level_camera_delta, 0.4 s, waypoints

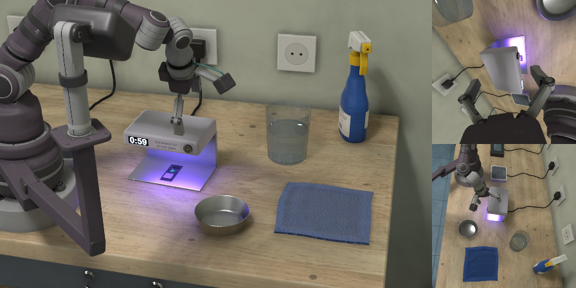R -62 560 1124, 4 91 42, -29 42 -86, 87. Camera 725, -1 49 87, 100 2 0

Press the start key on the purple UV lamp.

R496473488500500500505
